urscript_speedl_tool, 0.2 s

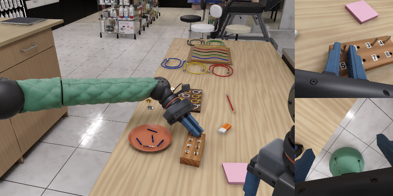R 198 340 223, 0 100 0, 58 0 -81, 110. L 164 504 675, 62 50 -61, -70 -1 -71, 14. Camera 547, -1 48 88, 100 2 0

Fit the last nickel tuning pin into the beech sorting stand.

speedl(in_tool([0.002, -0.001, 0.002, 0.00, 0.00, 0.00]), a=5) # right
rq_move(0) # right
speedl(in_tool([0.023, 0.016, -0.058, 0.07, -0.25, -0.05]), a=5) # left
rq_move(223) # left
